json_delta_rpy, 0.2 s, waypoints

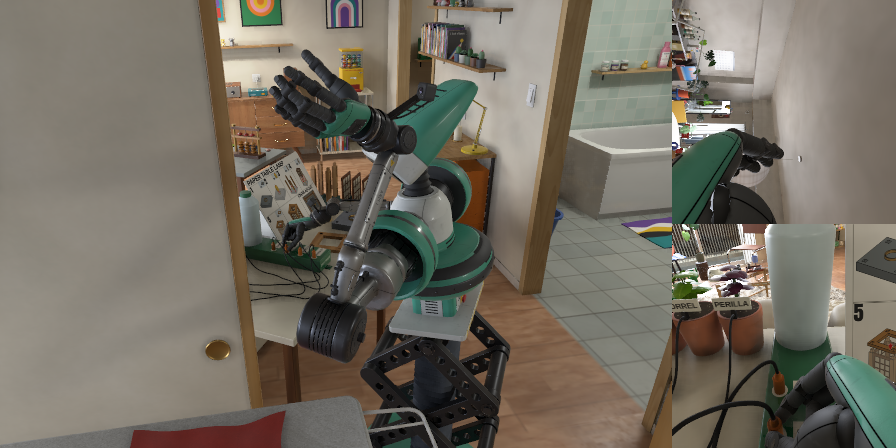R 588 -263 70, 18 61 -77, 97 -26 3, 1, tips 16 35 123, 16 57 124, 6 45 63, -10 43 56, -22 42 51. L 108 465 801, 66 25 71, 24 -96 11, 96, tips 15 12 123, 21 -106 124, 4 -106 125, -13 -107 122, -28 -104 102. Base. Camera -237 1106 891, 38 -82 -42, -91 -41 -3

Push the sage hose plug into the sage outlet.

{"right": {"position": {"x": 0.1, "y": 0.0, "z": -1.3}, "rotation": {"roll": 0.1, "pitch": -0.1, "yaw": 0.1}, "grip": 0.00, "thumb": {"thumb_x": 2.0, "thumb_y": 20.0, "thumb_z": -8.0}, "index": {"index_x": 3.0, "index_y": -20.0, "index_z": -9.0}, "middle": {"middle_x": -0.1, "middle_y": -0.2, "middle_z": 0.3}, "ring": {"ring_x": -0.2, "ring_y": -0.3, "ring_z": -0.1}, "little": {"little_x": 0.4, "little_y": 0.0, "little_z": 0.0}}, "left": {"position": {"x": -0.7, "y": 0.4, "z": -0.4}, "thumb": {"thumb_x": -0.1, "thumb_y": 0.0, "thumb_z": 0.0}}, "base": {"forward": -0.1, "left": 0.0, "turn_left": 0.0}}
